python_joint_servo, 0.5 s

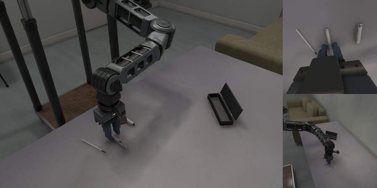R joints -8 77 90 90 -77 -90 99, 789 -333 25, 0 -1 -100, 2 100 -1, 26. Torso joints 219. Camera 1273 -658 648, -56 55 -62, 71 71 -2
arm.servo_j([-0.142, 1.342, 1.567, 1.570, -1.344, -1.568, 1.735])
arm.gripper.move(0.026)
torso.move(0.219)

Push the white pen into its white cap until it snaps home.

arm.servo_j([-0.145, 1.343, 1.587, 1.575, -1.345, -1.549, 1.729])
